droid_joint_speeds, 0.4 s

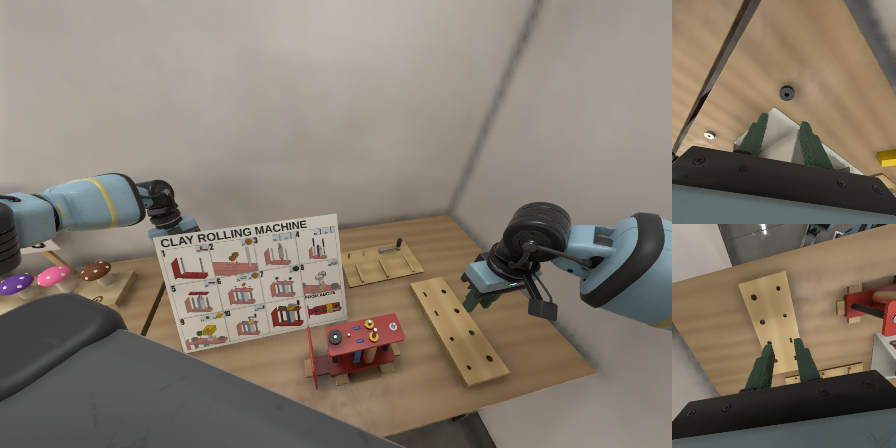R joints 101 40 -91 105 -94 87 -146, 464 -179 181, 1 1 -100, -51 86 0, 28. L joints 105 69 -117 62 -64 77 47, 421 577 96, -14 -25 -96, 87 -49 0, 44. Torso joints 485. Base. Camera 136 27 616, 72 24 -65, 31 -95 0

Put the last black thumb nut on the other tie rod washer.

[0.00, 0.00, 0.00, 0.00, 0.00, 0.00, 0.00, 0.74, -0.26, -0.12, 0.02, -0.21, 0.13, -0.16, -0.11, 0.60, 0.000, 0.000, 0.000, 0.000]
